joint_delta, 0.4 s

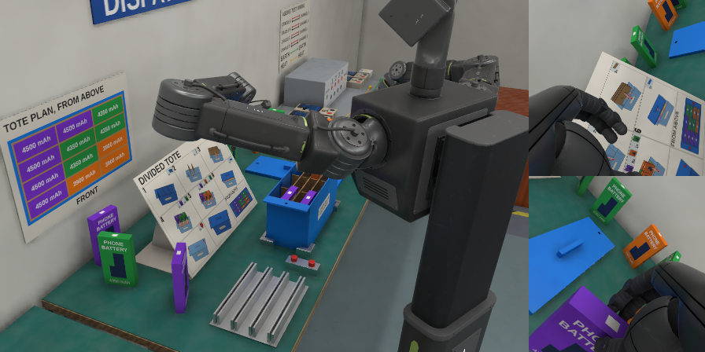R joints 95 69 -110 73 124 -47 -48, 566 -430 206, 0 0 -100, 80 61 0, 17, tips 13 24 104, 20 53 105, 5 53 105, -8 34 48, -17 32 46. L joints 126 61 -125 126 70 -54 58, 484 198 303, 0 0 -100, -97 26 0, 36, tips 12 -15 105, 20 -63 105, 6 -64 106, -8 -33 55, -18 -33 50. Torso joints 788. Base. Camera -526 841 839, 71 -53 -47, -59 -80 2

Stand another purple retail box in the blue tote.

R633555464767296495819485t502519493i499490497m500491496r500500499l500501500 L499500499500498501501500t500500500i500500500r500500500l500500500 T501 B500500500
